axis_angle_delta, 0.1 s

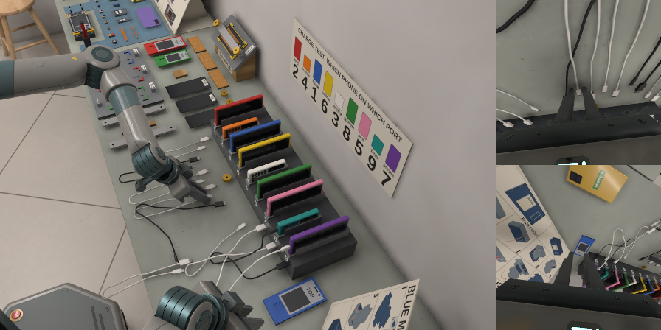R 593 -452 210, 51 14 -85, -26 96 0, 25. L 646 24 16, 51 1 -86, -2 100 0, 21. Base. Camera 435 -801 1122, 26 60 -75, 92 -40 0

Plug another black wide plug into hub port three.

right position: 0.0 0.0 0.0
left position: 0.0 0.0 -0.1; rotation: 0.49 0.87 0.00 0.1; gripper: 0.0
base: 0.0 0.0 0.0
